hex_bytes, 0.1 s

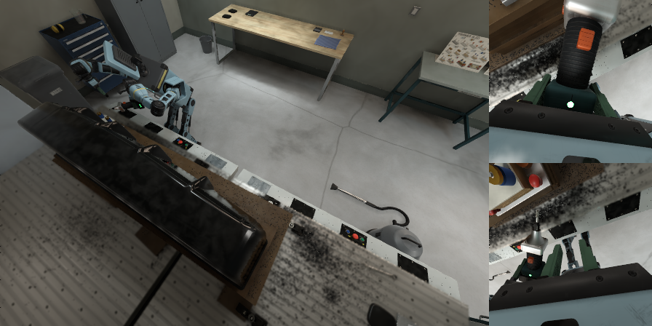R -1179 959 1230, 13 99 1, -75 9 65, 32. L -963 1064 1206, -29 95 -11, -34 0 94, 70. Base. Camera 1383, 0 87 50, 100 -1 0

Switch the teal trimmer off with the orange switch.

7BB7E37F97CD7A88D5B63800800800800800800744800800800
